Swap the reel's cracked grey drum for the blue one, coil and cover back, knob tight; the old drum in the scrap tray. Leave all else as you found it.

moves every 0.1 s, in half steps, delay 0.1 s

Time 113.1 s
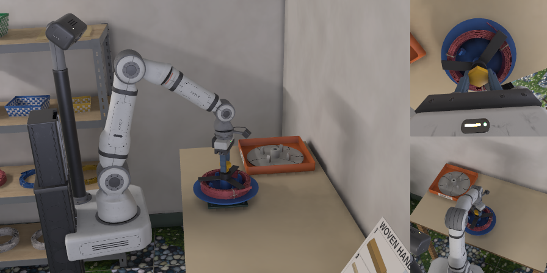C524 R513721679499600500470500404038e436613661

R500502500500592500500
R500502500500616500500
R500502500500618500500
R500502500500620500500
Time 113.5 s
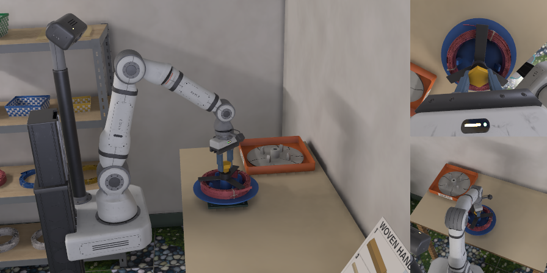C524 R513721679499600500421500439038e436613661

R500502500500620500500
R500502500500620500500
R498502500500618500500
R498502500500618500500
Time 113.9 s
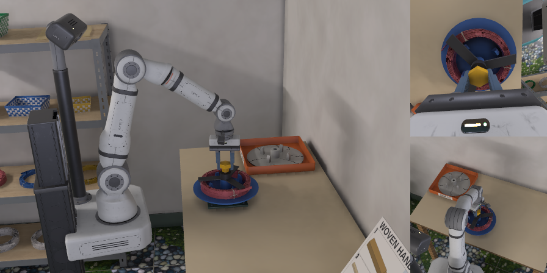C524 R513721679500600500402500518038e436613661

R498502500500620500500
R498502500500620500500
R498502500500620500500
R498502500500620500500
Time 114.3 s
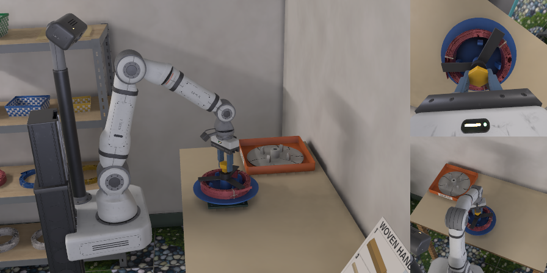C524 R514721679500600500447500585038e437613661

R498502500500620500500
R498502500500618500500
R498502500500618500500
R498502502500620500500
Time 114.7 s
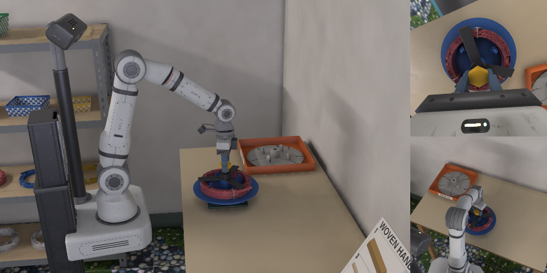C524 R514721679499600500527500596038e437613661

R498502502500620500500
R498502502500620500500
R498502502500620500500
R498502502500620500500
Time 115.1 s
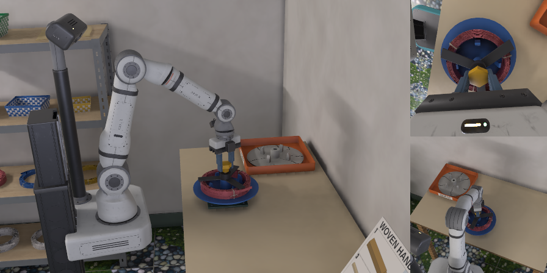C524 R513721679499600500590501544038e437613661

R498502502500618500500
R500502502500618500500
R500502502500616500500
R500502502500602498500
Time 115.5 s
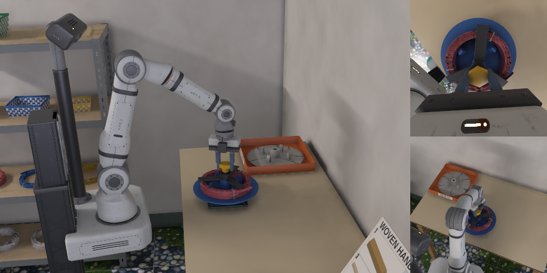C524 R513721679499600500593501464038e437613661

R500502502500582500513
R500502502500548500500
R500502502500520498500
hold
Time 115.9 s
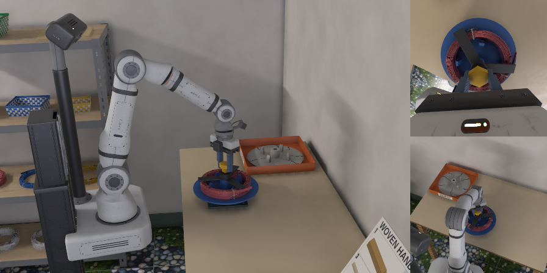C524 R513721679499600500566500425038e437613661

hold
hold
hold
R500500500500500500500
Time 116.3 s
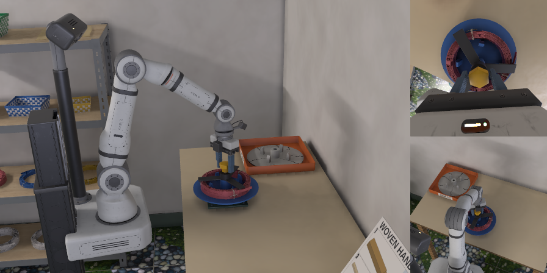C524 R513721679500600500565500424051e436613661

hold
hold
R500498500500454500500
R500498500500408500500
R500498500500384500500
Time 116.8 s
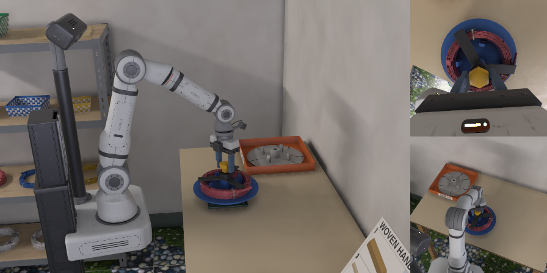C524 R513721679500600500573500432051e437613661

R500500500500382500500
R500500500500382500500
R500500500500382500500
R500498500500384500500
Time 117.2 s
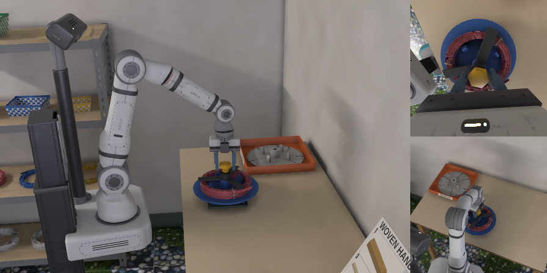C524 R513721679500600500600500507051e437613661

R500498500500384500500
R500500500500382500500
R500500500498382500500
R500500498498382500500
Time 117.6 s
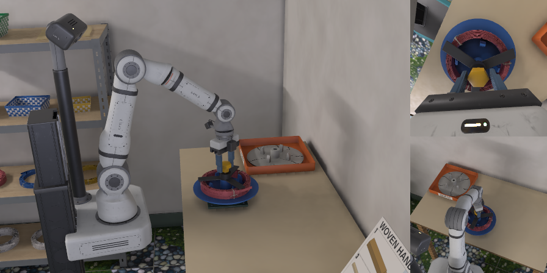C524 R513721679500600500562500578051e436613661

R500498500500382500500
R500498500500382500500
R500500500500384500500
R500500500500384500500
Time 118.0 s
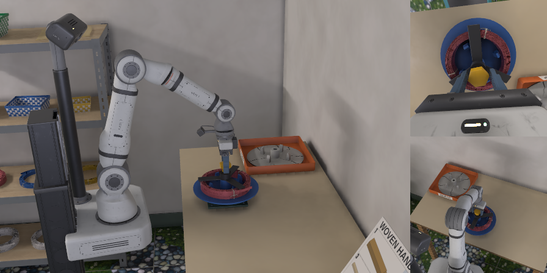C524 R513721679500600500483500599051e436613661

R500500500500382500500
R500498500500382500500
R500498500500382500500
R500500500500382500500
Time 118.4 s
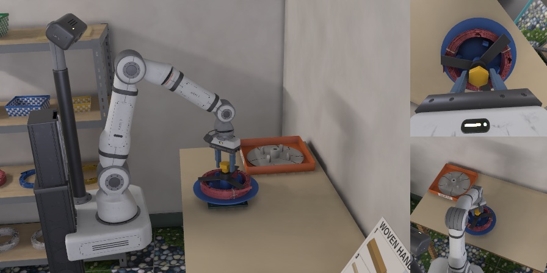C524 R513721679500600500416499554051e436613661

R500500500500382500500
R500500500500384498500
R500498500500384498500
R500498500498382500500
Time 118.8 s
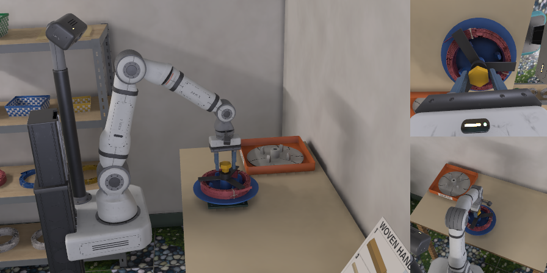C524 R513721679499600500403500475051e437613661

R500500500498386500500
R500500500500402500500
R500500500500422500500
R500498500500454500500
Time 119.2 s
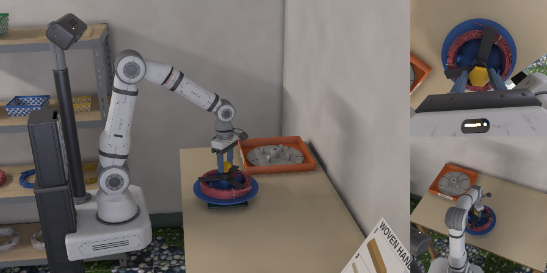C524 R513721679500600500449500414051e436613661

R500500500
hold
R500500500500500500460
R500500500500500500460
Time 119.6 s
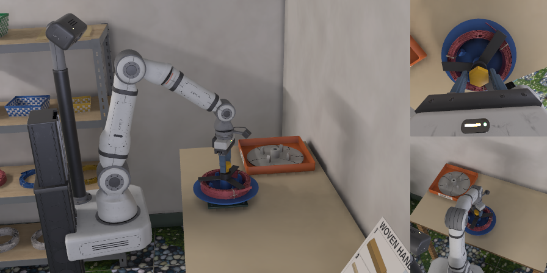C524 R513721679500600500467500405051e436613661

R500500500500500500460
R500500500500502500460
R500500502500500500461
hold
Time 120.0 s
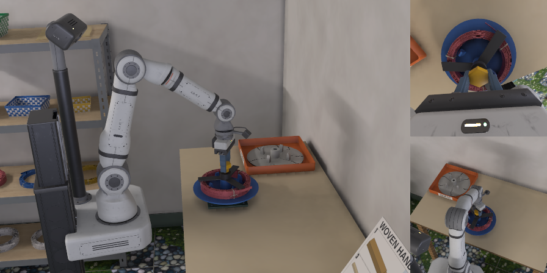C524 R513721679499600500467500405038e437613661

hold
hold
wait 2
R500500502500548500500
R500500502500594500500
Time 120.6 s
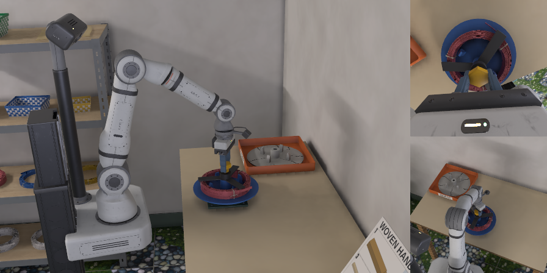C524 R513721679500600500466500406038e436613661

R500500502502616500500
R500500502502618500500
R500500502500620500500
R500500502500620500500
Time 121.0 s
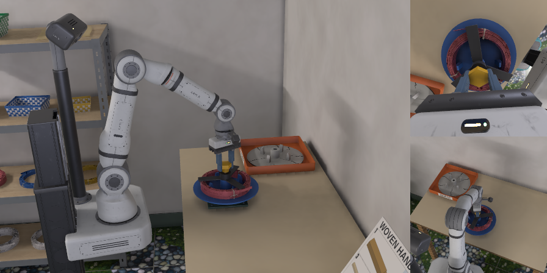C524 R513721679499600500408499460038e436613661

R500500502502618500500
R500500502500618500500
R500500502500618500500
R500500502500618498500
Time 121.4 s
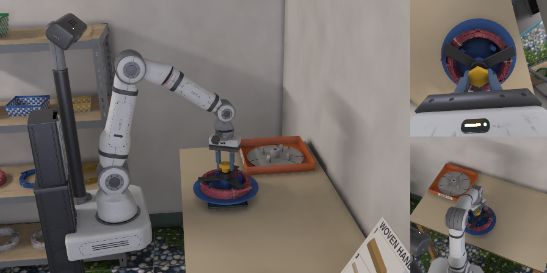C524 R513721679499600500409499541038e437613661

R500500502500618498500
R500500502500618498500
R500500502500618498500
R500500502500620500500
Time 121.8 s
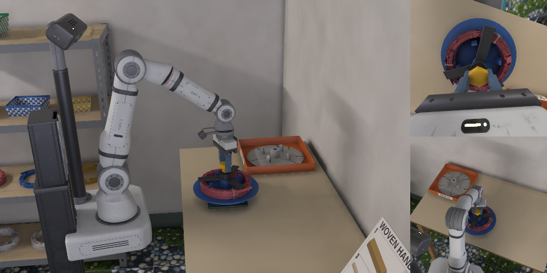C524 R513721679499600500469500595038e437613661

R500500502500620500500
R500500502500618498500
R500500502500618500500
R500500502500618500500
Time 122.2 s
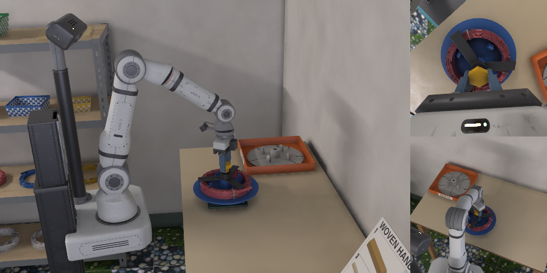C524 R513721679499600500550500587038e437613661

R500500502500618498500
R500500502500618500500
R500500502500618500500
R500500502500618500500
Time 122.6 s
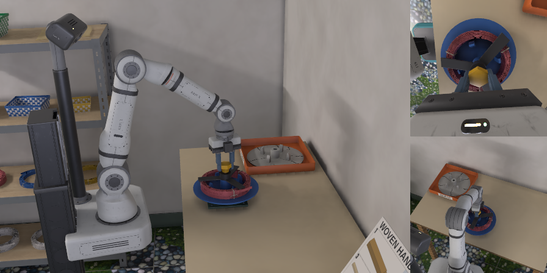C524 R513721679499600500598501521038e437613661

R500500502500618500500
R500500502500616500500
R500500502500602500500
R500500502500580500513
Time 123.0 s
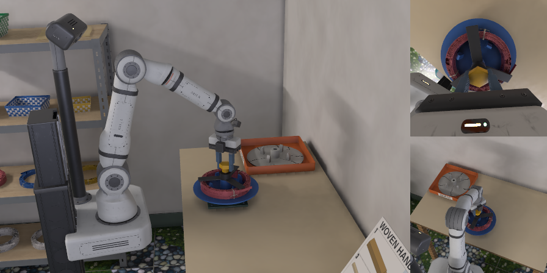C524 R513721679499600500582500443038e437613661

R500500502500548500500
R500500500
hold
hold
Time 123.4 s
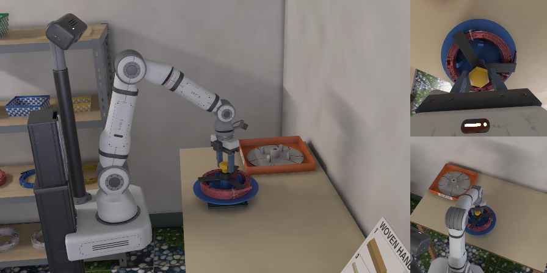C524 R513721679499600500562500422051e437613661

hold
R500500500500456500500
R500500500500412500500
R500500500500390500500
R500500500500390500500
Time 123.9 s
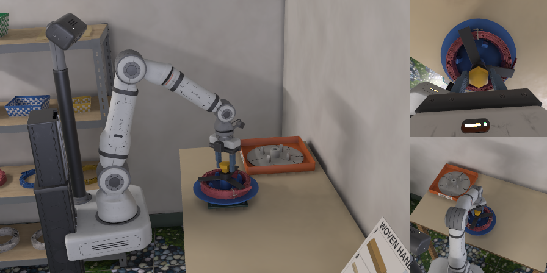C524 R513721679499600500582500443051e437613661

R500500500500390500500
R500500500500388500500
R500498500500388500500
R500498500500390500500
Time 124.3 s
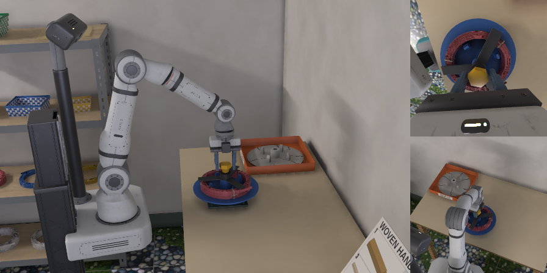C524 R513721679500600500598500518051e437613661

R500500500500390500500
R500500500500388500500
R498500500500388500500
R498498500500390500500
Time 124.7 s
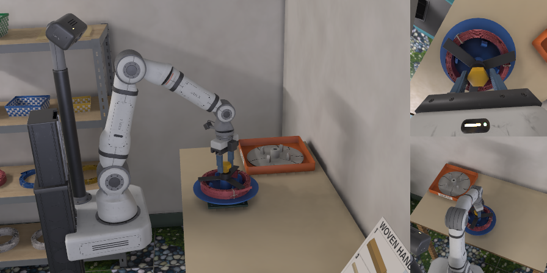C524 R514721679500600500557500582051e437613661

R500500500500390500500
R500500500498388500500
R500500500498388500500
R500500500500390500500
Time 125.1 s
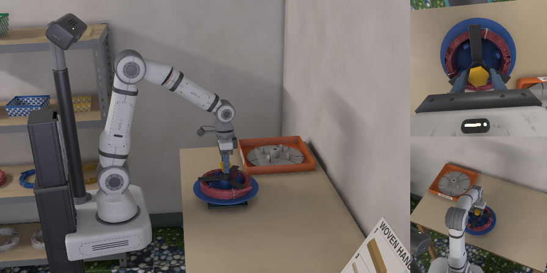C524 R513721679500600500482500598051e437613661

R500500498500390500500
R500500498500390500500
R500498500500388500500
R500498500500388500500
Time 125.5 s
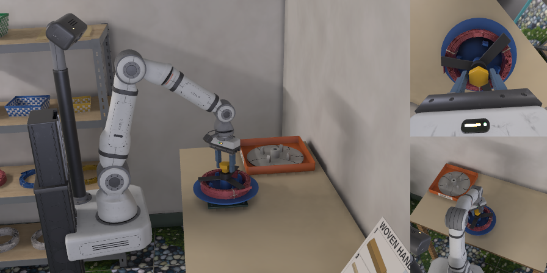C524 R513721679500600500418500557051e436613661

R500500500500388500500
R500500500500390500500
R500500500500390500500
R500500500500390498500
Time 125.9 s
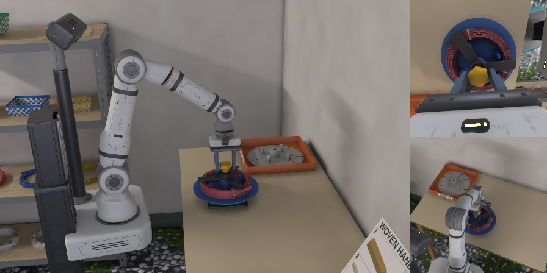C524 R513721679499600500402499482051e437613661

R500500500500388498500
R500498500500392500500
R500500500498406500500
R500500500500426500500
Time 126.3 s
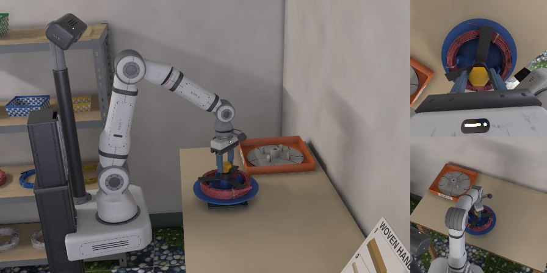C524 R513721679500600500443500418051e437613661

R498500500500458500500
R500498500500484500500
hold
R500500500500500500460
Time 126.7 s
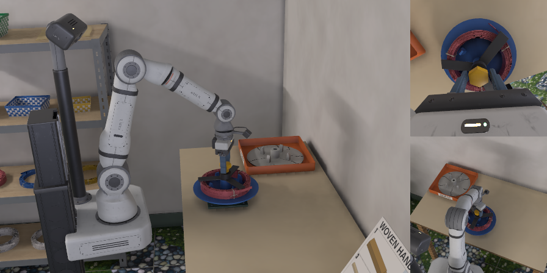C524 R513721679499600500475500403051e437613661

R500500500500502500460
R500500500500502500460
R500500500500500500460
R500500500500500500490
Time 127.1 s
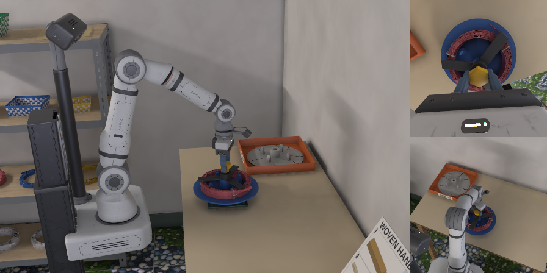C524 R513721679499600500474500403039e437613661

R500500500500500500490
R500500500500500500490
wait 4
R500500500500546500500
R500500502500592500500
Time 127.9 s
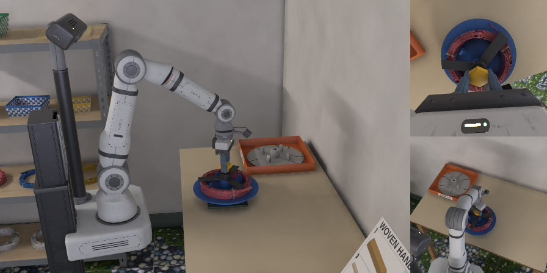C524 R513721679499600500472500404038e437613661

R500500502500616500500
R500500502500618500500
R500500502500618498500
R500500502500618498500
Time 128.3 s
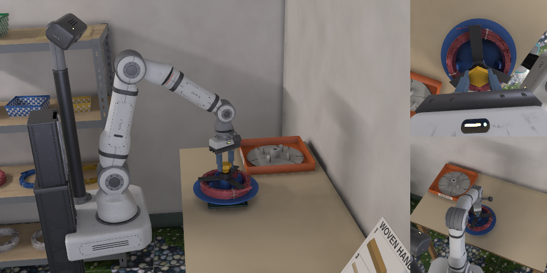C524 R513721679499600500412499453038e437613661

R500500502500618500500
R500500502500618500500
R500500502500618498500
R500500502500618498500
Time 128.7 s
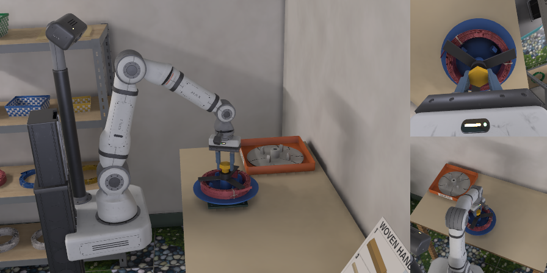C524 R513721679499600500406499534038e437613661

R500500502500620500500
R500500502500620498500
R500500502500618498500
R500500500500618500500
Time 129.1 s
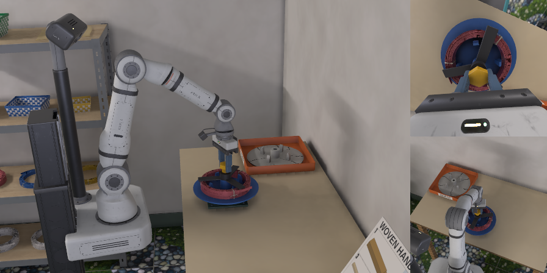C524 R513721679499600500463500593038e437613661

R500500500500618500500
R500500500500618500500
R500500500500618500500
R500500500500618500500
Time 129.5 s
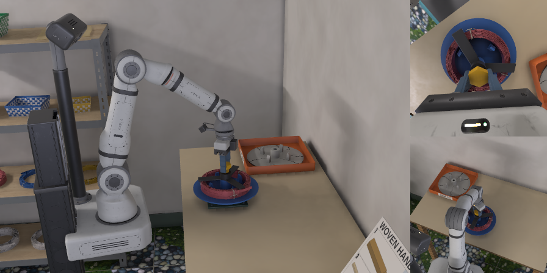C524 R513721679499600500543500590038e437613661

R500500500500618500500
R500500500500618500500
R500500500500618500500
R500500500500618500500
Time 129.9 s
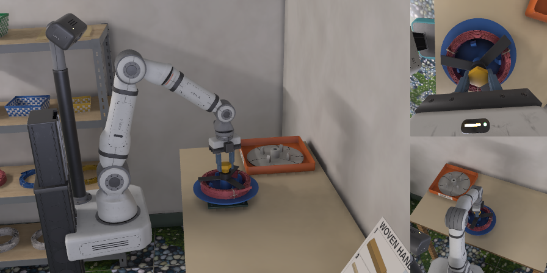C524 R513721679499600500596501528038e437613661

R500500500500618500500
R500500500500616500500
R500500500500602500500
R500500500500580500513
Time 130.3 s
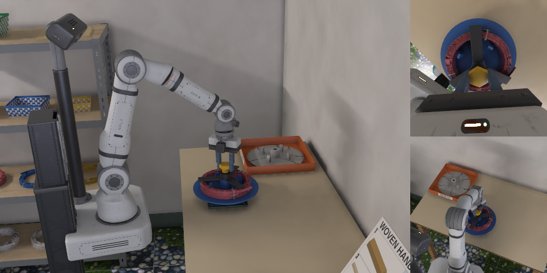C524 R513721679499600500586500449038e437613661

R500500500500546500500
R500500500500518500500
hold
hold
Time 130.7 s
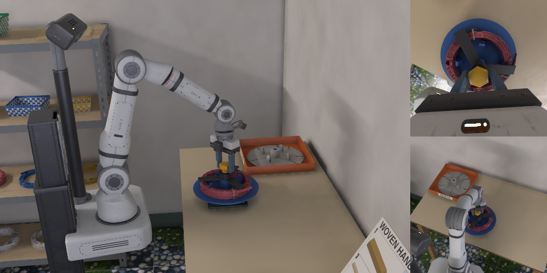C524 R513721679499600500568500427051e437613661

hold
R500500500500454500500
R500500500500408500500
R500500500500384500500
R500500500500382500500
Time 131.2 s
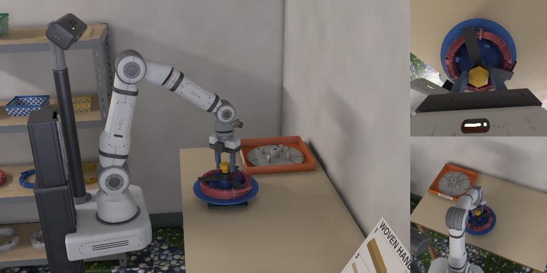C524 R513721679500600500587500451051e437613661

R500500500500382500500
R500500500500382500500
R500500500500382500500
R500498500500382500500
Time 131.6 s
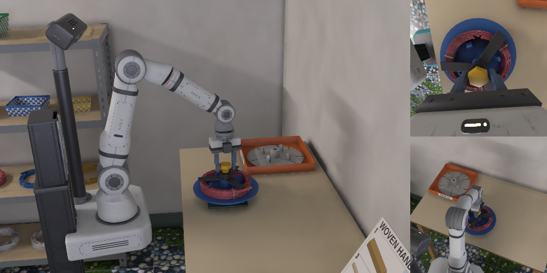C524 R513722679500600500595500532051e437613661

R500498500500382500500
R500500500500382500500
R500500500500382500500
R500500500500382500500
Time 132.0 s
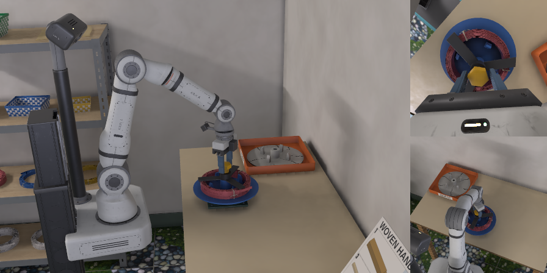C524 R514721679500600500540500592051e437613661

R500500500500382500500
R500500500498382500500
R500500500498382500500
R498498500500382500500
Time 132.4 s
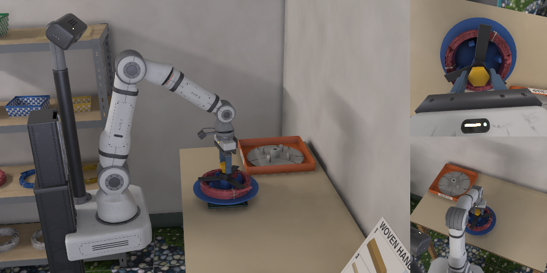C524 R514722679499600500459500591051e437613661

R500500500500382500500
R500500500500382500500
R500500500500382500500
R500498500500382500500
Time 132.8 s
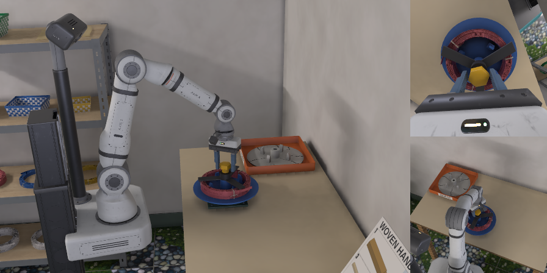C524 R513722679499600500405500531051e437613661

R500498500500382500500
R500500500500382500500
R500500500500382500500
R500500500500384498500
